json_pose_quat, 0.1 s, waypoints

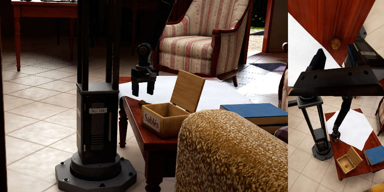R 165 166 60, 0 0 -100, 26 -97 0, 64. Camera 1801 -364 513, -92 30 -26, 30 95 5
{"arm": {"position": [0.165, 0.166, 0.060], "rotation": [0.001, 0.991, 0.131, -0.002], "gripper": 0.064}}

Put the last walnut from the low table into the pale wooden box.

{"arm": {"position": [0.165, 0.166, 0.045], "rotation": [0.000, 0.991, 0.131, -0.003]}}
